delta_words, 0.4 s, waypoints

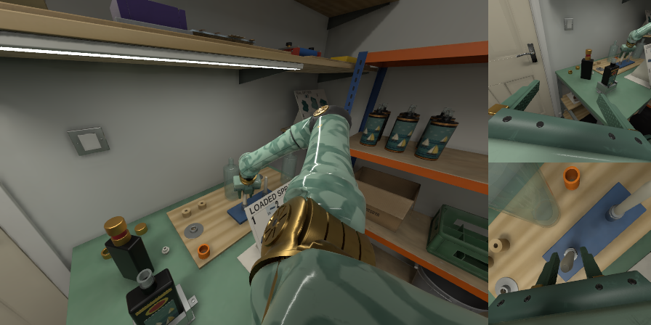R 5 470 598, -7 94 33, 99 1 16, 40. L -395 291 -199, -17 22 96, 96 25 12, 110. Base. Head -71 27. Camera 578, 0 45 89, 100 0 0

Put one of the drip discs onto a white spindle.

R right 1 up 30 near 5 L right 0 B500500500
